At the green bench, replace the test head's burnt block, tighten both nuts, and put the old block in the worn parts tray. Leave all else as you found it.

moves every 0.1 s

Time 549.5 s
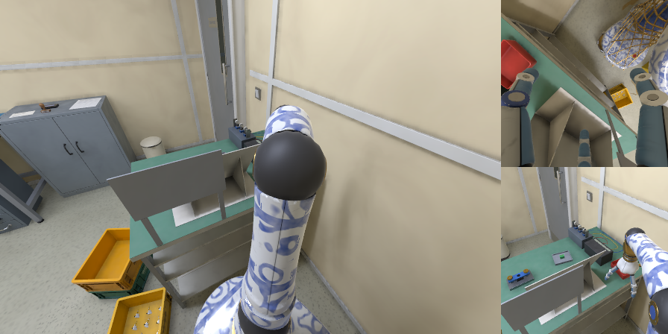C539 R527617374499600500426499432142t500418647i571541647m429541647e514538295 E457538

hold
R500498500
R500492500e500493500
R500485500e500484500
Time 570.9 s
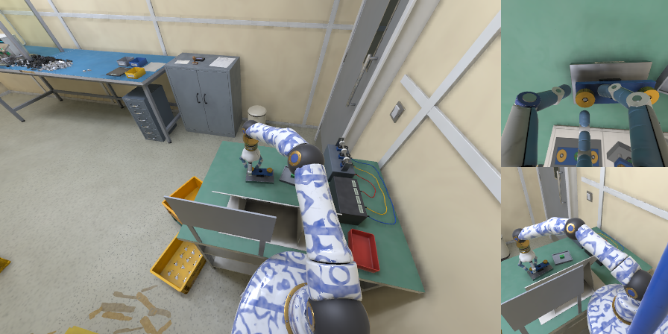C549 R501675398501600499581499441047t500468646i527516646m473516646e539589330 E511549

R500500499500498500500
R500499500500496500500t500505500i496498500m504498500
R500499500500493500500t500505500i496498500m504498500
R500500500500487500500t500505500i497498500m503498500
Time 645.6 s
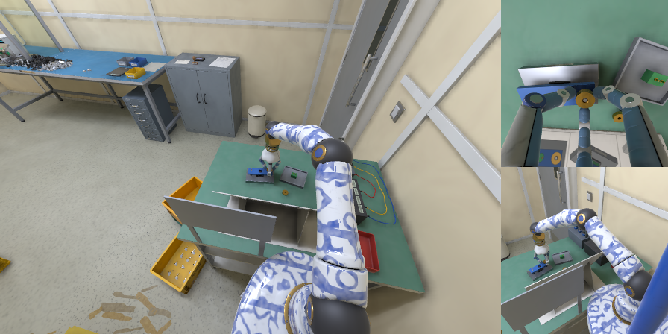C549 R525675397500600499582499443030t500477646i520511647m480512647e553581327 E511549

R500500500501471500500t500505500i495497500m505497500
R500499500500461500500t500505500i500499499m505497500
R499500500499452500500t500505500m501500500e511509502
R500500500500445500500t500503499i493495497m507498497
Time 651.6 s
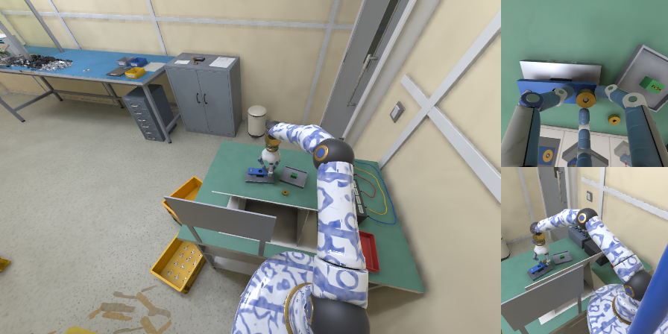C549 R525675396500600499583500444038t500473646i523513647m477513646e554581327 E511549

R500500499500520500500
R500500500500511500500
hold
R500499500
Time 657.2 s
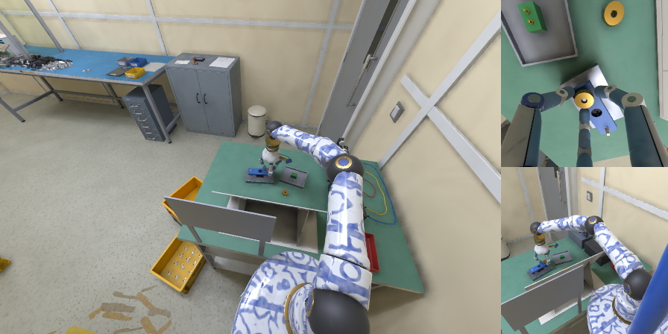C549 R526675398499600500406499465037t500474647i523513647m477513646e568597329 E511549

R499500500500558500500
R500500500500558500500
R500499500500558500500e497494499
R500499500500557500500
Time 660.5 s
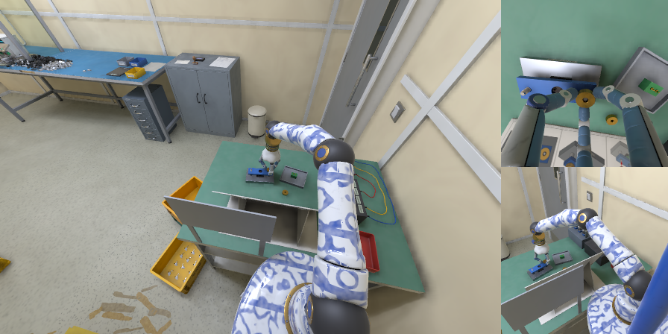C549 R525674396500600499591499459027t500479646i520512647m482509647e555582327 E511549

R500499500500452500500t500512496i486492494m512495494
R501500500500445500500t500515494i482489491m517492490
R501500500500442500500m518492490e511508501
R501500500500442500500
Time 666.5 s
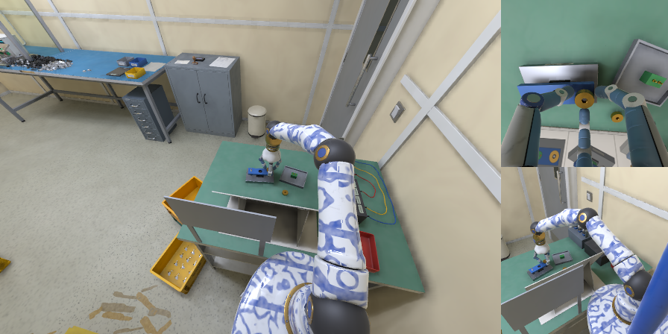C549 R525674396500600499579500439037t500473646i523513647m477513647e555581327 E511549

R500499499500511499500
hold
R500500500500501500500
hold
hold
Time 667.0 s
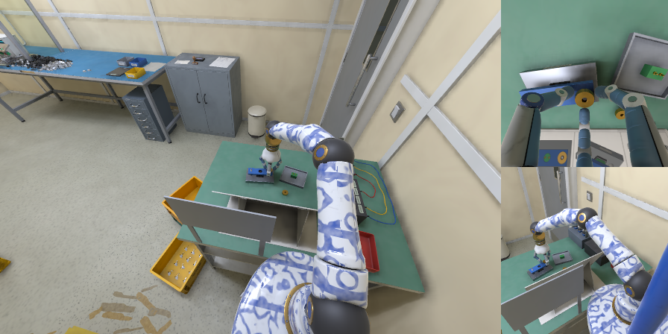C549 R525674397500600499575499434037t500473646i523513647m477513647e554581327 E511549

R500500500500499500500t500502500i497498500m503498500
R500500500500497500500t500504500i495497500m505497500
R500500500500495500500t500504500
R499500500500493500500t500504500i495497500m505497500
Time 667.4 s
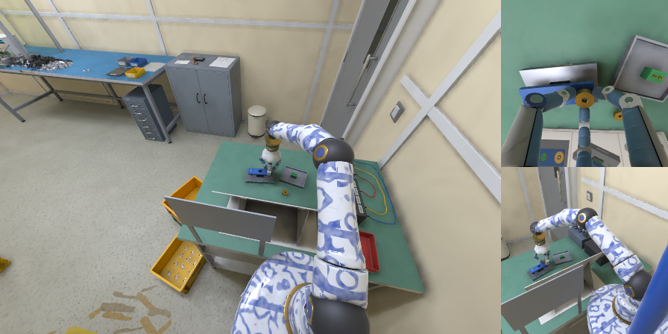C549 R525674397500600499578499438029t500477646i519511647m481511647e554581327 E511549

R499500500500488500500t500504500i495497500m505497500
R499500500500481500500t500504500i500500499m501500499e506504501
R500500500500471500500t500501500i497498499m503499499
R500500500500461500500t500505498i491493496m509496496
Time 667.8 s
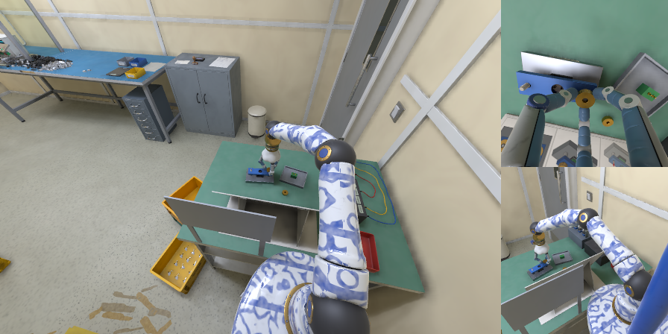C549 R525674396501600500595499468026t500479647i518512647m482510647e556582327 E511549

R500500500500452500500t500509495i485489492m515492493
R500500500500446500500t500512494i482487489m518490490e510509502
R500499500500443500500i483487490m518491491
R499499500500442501500m517492491
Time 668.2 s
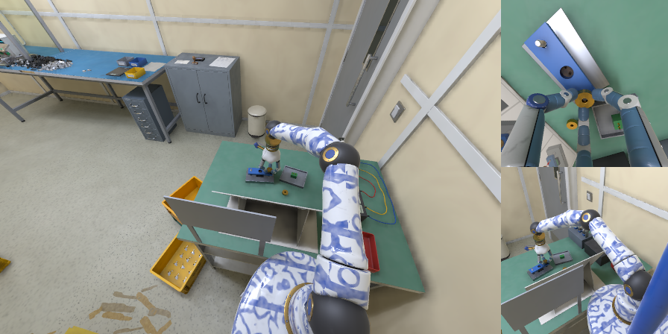C549 R526674396501600500588499547023t500481646i517512647m483508646e559585327 E511549

R499499500500442500500m518493491
R499499500500442500500i484487491e510510502
R499499500500442500500
R499499500499442501500
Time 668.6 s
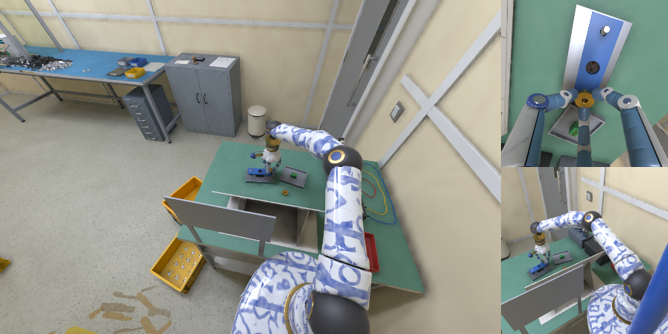C549 R527674396500600501522499598023t500480646i517511647m483508646e563589328 E511549

R498499499500442500500
R498499499500442500500e507509501
R498499499500442500500
R499499499500442500500
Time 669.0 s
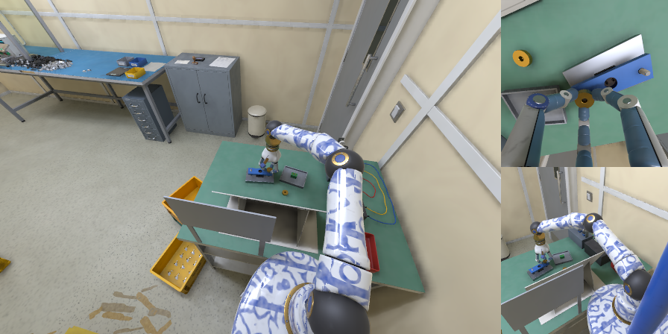C549 R527674397500600501440499580023t500480646i516511647m483508646e566592328 E511549

R498499499500442500500e505508501
R499499499499442500500i485486491m518494491
R499499498499442500500
R499499498500442500500e505508501
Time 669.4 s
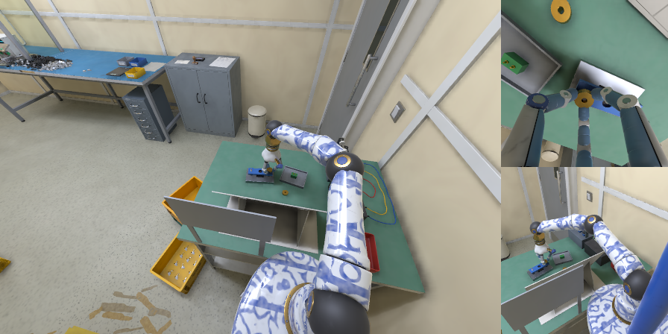C549 R526674397499600500400499506023t500480646i517510647m483508646e568595329 E511549

R499499499500442500500
R499499499500442500500
R500499499500442500500e503506500
R500499499500442500500
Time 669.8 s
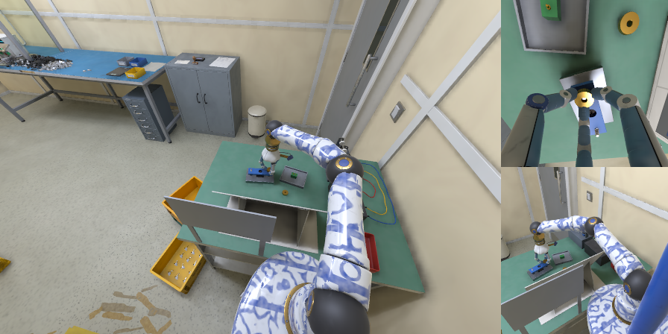C549 R525674398499600499431499428023t500479646i517510647m484508646e569598329 E511549

R500499499500442500500e504508500
R500499499500442500500
R500499499500442500500t500513494m516494492
R500499500501446500500e503505500
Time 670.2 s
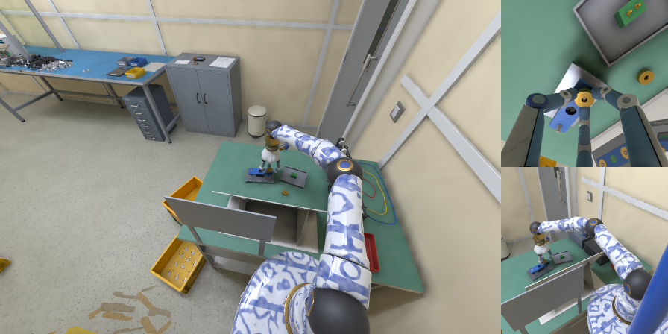C549 R525674397500600499509499400023t500480646i518510647m485509646e570601330 E511549

R500499500501466500500
R500499500500488500500
hold
Rt500509496i488491493m510496495
Rt500507498i491493496m508497497
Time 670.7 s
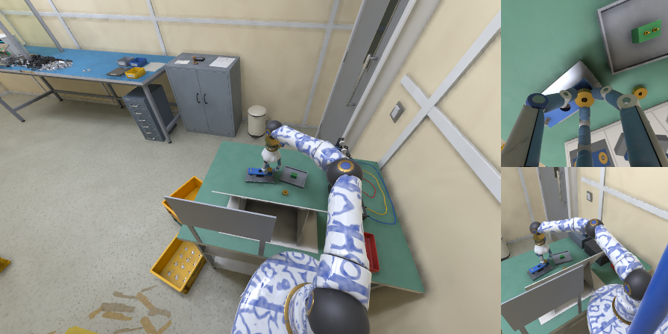C549 R525674397500600499529499404023t500480646i518510647m485509646e570602330 E511549

R500499500500503500500t500502499i497497499m503499499
R500499500500508500500t500499500i500499500m500500499
R500500500500517500500i501500500m499500500
R501500500500529500500t500499500i501501500m499500500
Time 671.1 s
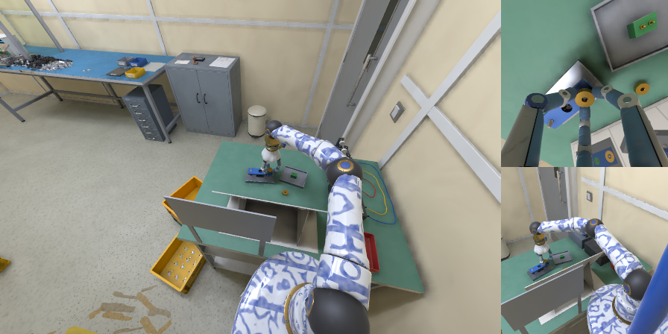C549 R525674397500600499516499401027t500478646i520510648m484510646e570601330 E511549

R501500500500542500500t500498500i501502500m498501500e500497499
R500499500500552500500t500495499i504504499m494503499
R500499501500557500500t500495500m493503499e499495498
R500499501500557500500t500498500i502502499m495502500
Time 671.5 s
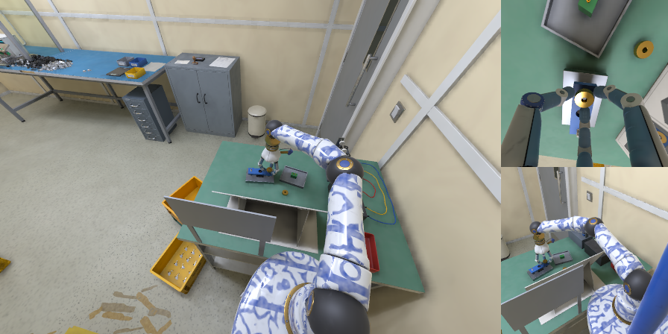C549 R525674398499600500447499415036t500473646i523513647m479513646e569599329 E511549

R500500500500557500500
R500500500500558500500e498494499
R500499500500558500500
R500500499500557500500e497495500
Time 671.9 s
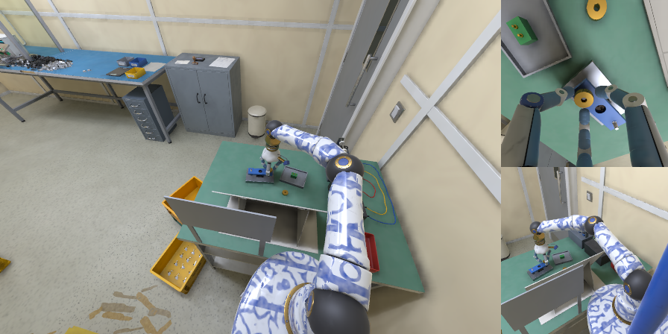C549 R526674398499600500401499485038t500473646i523514647m477513646e568596329 E511549

R500499500500557500500
R500499500500557500500
R500500500500557500500e496493499
R500500499500558500500
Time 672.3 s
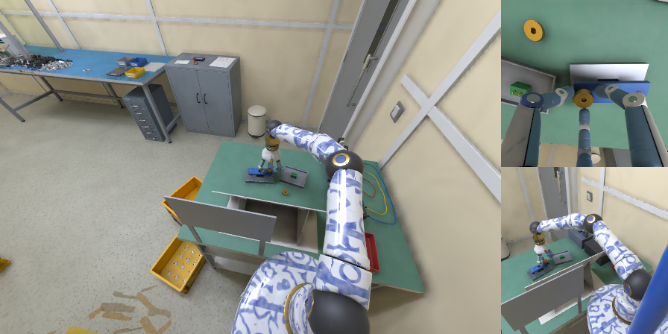C549 R526674397500600501424499565038t500473646i523514647m477513646e566593329 E511549

R501500499500558500500
R501500500500557500500e496494499
R500500500500557501500
R500500500500558501500
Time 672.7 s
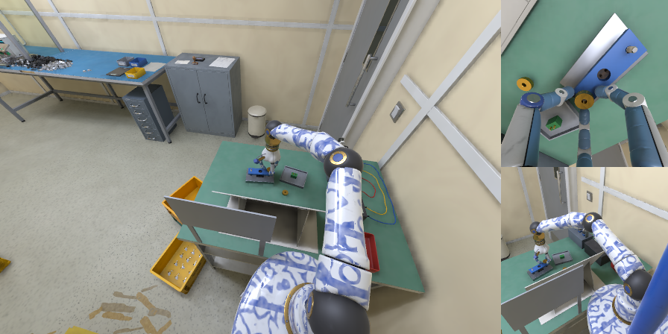C549 R526674396500600501499499600038t500473646i523514647m477513646e564590328 E511549

R500499500500558500500e493492499
R500499500500557500500
R500500500500557500500
R500500499500557500500e493493499
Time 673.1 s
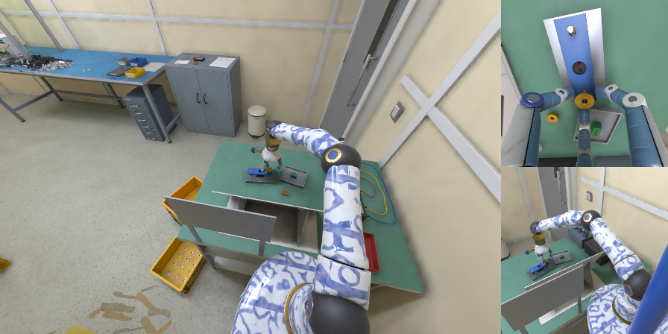C549 R526674396500600500576500565038t500473646i523514647m477513646e561586328 E511549

R500500499500557500500
R500499500500557500500
R500499500500558500500e491493499
R500499500500556500500
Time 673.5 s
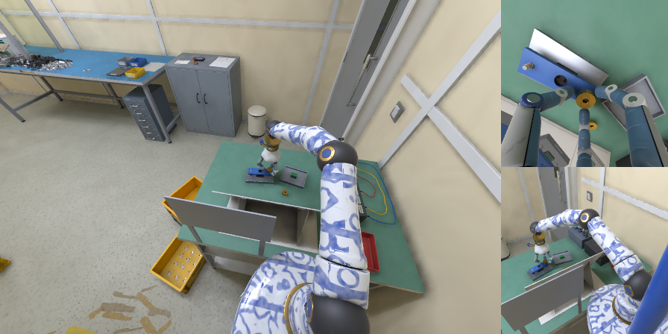C549 R525674396500600499599500485038t500473646i523514647m476513646e557583327 E511549

R501500500500545500500
R500500500500532500500
R500499500500520500500
R500499500500511499500
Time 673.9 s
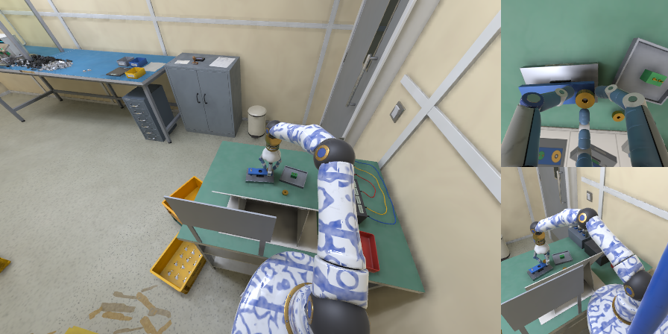C549 R525674397500600499578500438038t500473646i523514647m477513646e554581327 E511549

hold
R500500500500501500500
hold
hold
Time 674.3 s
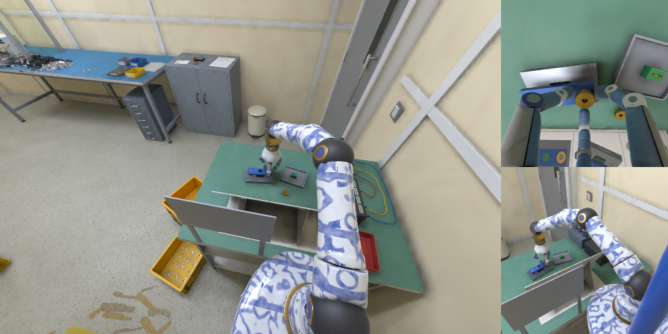C549 R525674397500600499576499435038t500473646i523514647m477513646e554581327 E511549

R499500499500498500500t500504500i496497500m504498500
R499500499500497500500
R500500500500496500500t500504500i496497500m504498500
R500500500500493500500t500504500i495497500m504498500
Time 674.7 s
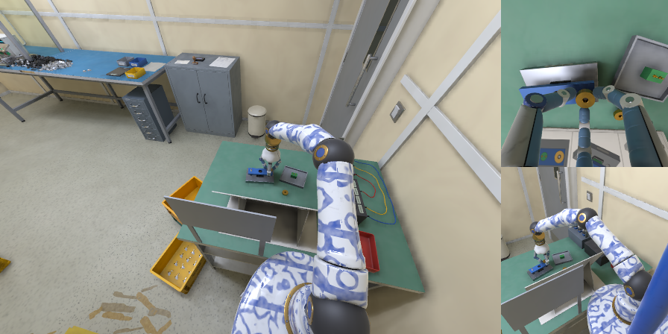C549 R525674397500600499578499438030t500477646i520511647m480512646e554581327 E511549

R500499500500487500500t500504500i500500499m504498500e506503501
R500499499500481500500t500504500i500500499m504498500
R500500500500471500500t500499500m504498500
R500500500500462500500t500502499i494496498m503498498
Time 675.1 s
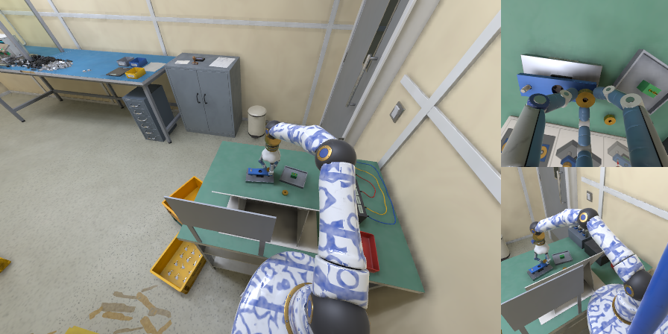C549 R525674396501600499593499463026t500480647i520512647m483510647e556583327 E511549

R500500500500454500500t500507497i488493495m510496495
R500500500500448500500t500512495i483490492m516493491e510508501
R500500500500445500500t500512494i483490491m517493491
R500500500500445501500t500511495
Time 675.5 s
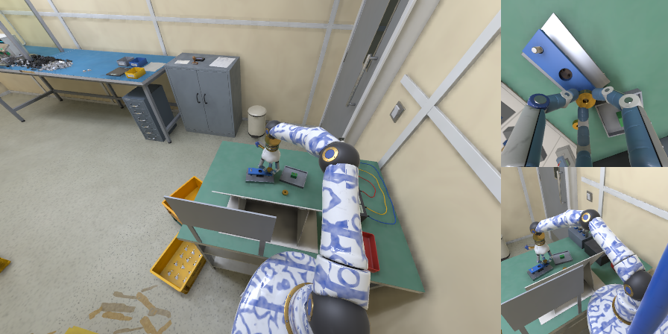C549 R526674396501600500593499536023t500482646i518511646m482508646e559585327 E511549

R500500500500445500500i484490492e509508502
R500499500500446500500
R499499500500446500500
R499500501500445500500e507510502
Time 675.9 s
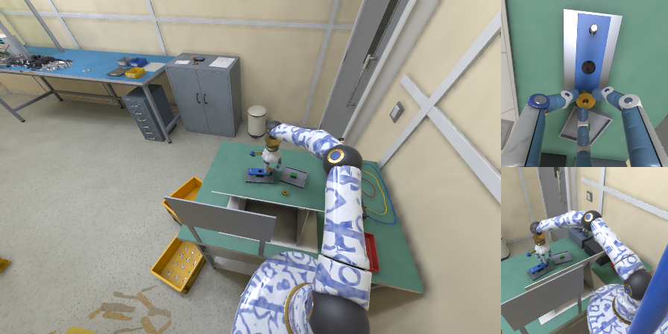C549 R526674396501600501538499592023t500482646i517511646m482507646e563588328 E511549

R499500501500445500500
R499500500499445500500i485490492m518495492
R499500500500445500500
R498500500500445500500e506510501
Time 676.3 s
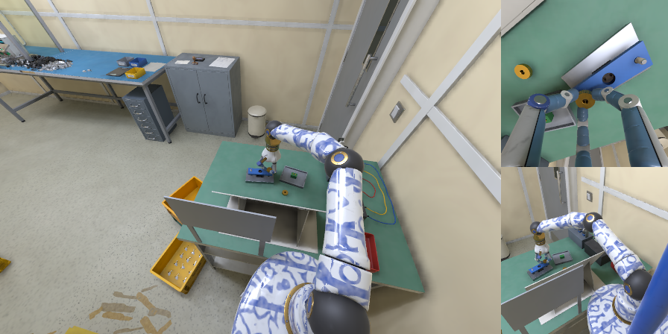C549 R527674397500600501458499591023t500482646i517511646m482507646e566591328 E511549

R498500500500445500500
R498500500499445500500
R498500499499445500500m519496491
R497500499500445500500e505509501
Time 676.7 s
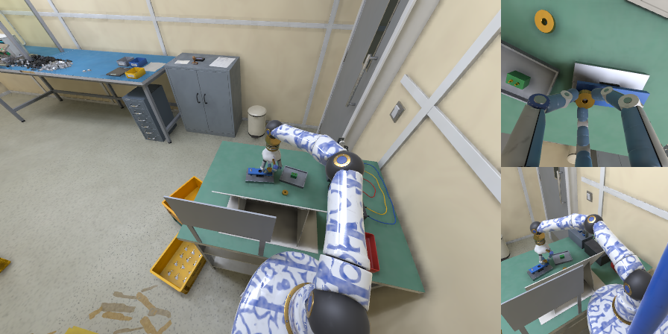C549 R527674397500600500405500531023t500481646i517510646m482507646e567594329 E511549

R498500499500445500500
R498501499500445500500
R498500498500445500500
R498500498499446500500e502508501
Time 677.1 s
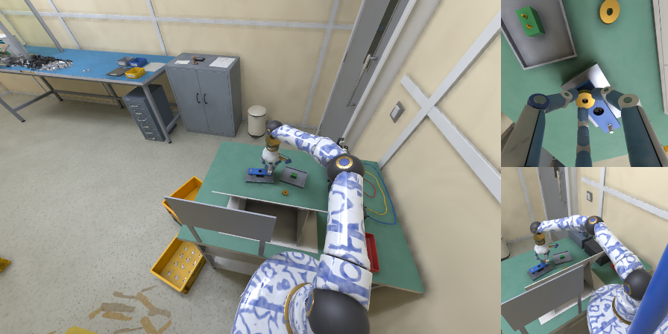C549 R526674398500600501412500452023t500481646i518510646m482507646e569597329 E511549

R498500498499445500500
R499500498500445500500
R499500498500445500500i483494492m517495493e504507500
R499500498500447500500
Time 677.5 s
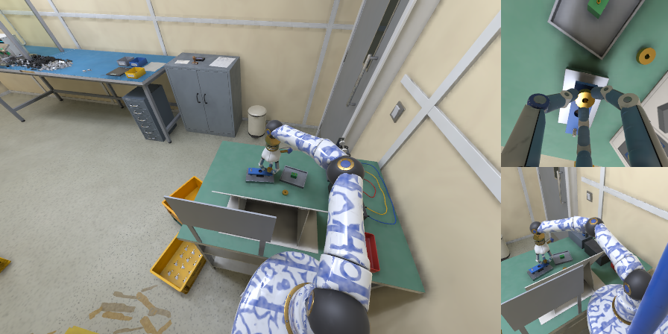C549 R525674397500600500475500403023t500481646i519509646m483508646e570600329 E511549

R499500498500456500500
R499500498500468500500
R500499499499480500500
R500498498499489500500i482494491m516494492
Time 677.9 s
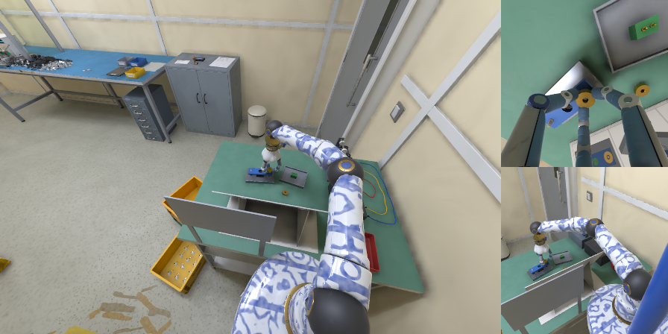C549 R525674397500600500525500403023t500481646i519510646m483508646e570601329 E511549

R500497498
R500497498500499500500
hold
hold
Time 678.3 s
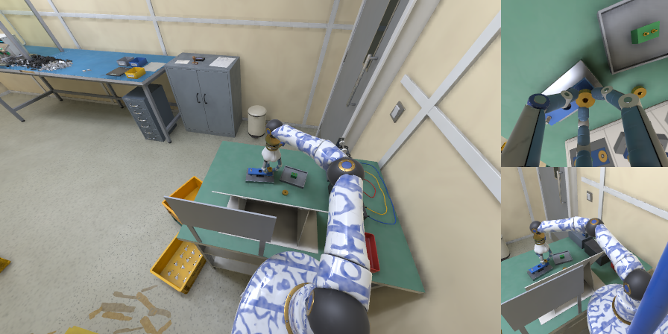C549 R525673397500600499529500404023t500481646i518510646m483508646e571601329 E511549

hold
R500487498500501500500t499512494i480493490m517494491e501496499
R500475496500505500500e502491498
R501475490500517500500
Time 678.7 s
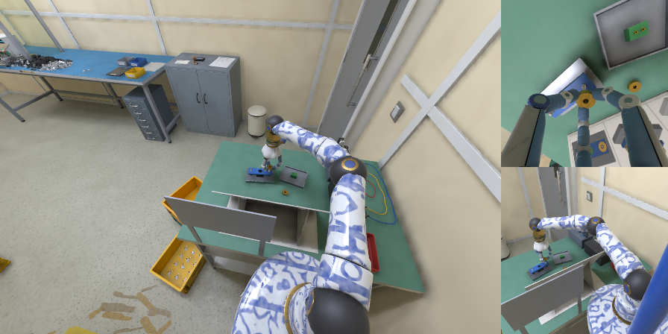C549 R525666396500600500524500403023t500482645i517511646m482508646e571599329 E511549

R502484485500530500500t499511495m519493490
R502494480499541500500
R502502476499548500500e515487490
R502506474499551500500e515488489
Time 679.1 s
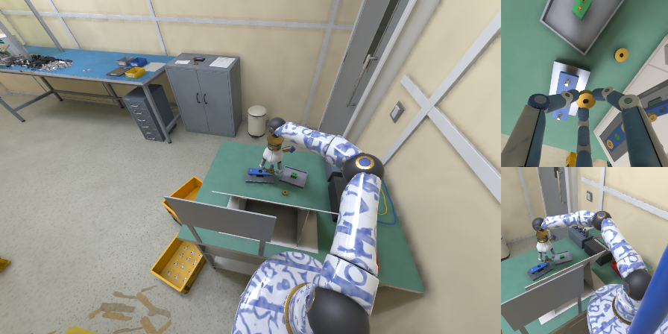C549 R526665387500600500462500407023t500483645i517512646m482508646e577592325 E511549

R502507474499552500500e513487489
R502509474499551500500
R502513475499548501500
R502526481500536501500
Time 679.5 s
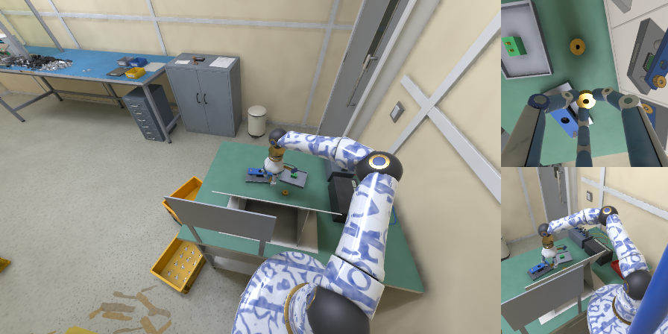C549 R528670377499600501410499456023t500483645i517512646m482508646e582586320 E511549

R501538487500522500500e503511503
R500539494499510500500
R501531499
R501521501
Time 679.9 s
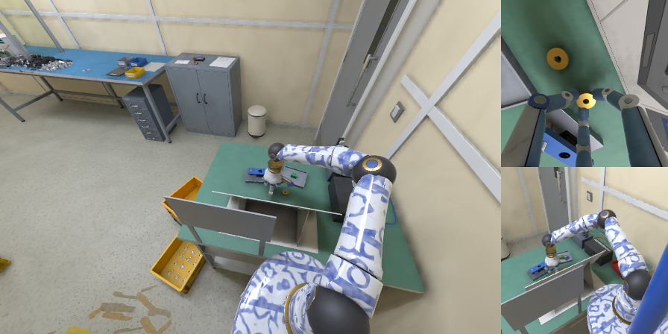C549 R528685374499600500405499468023t500483645i517512646m482508646e582591322 E511549

R500513500500500500500t499510496m519494491
R500506500
hold
hold
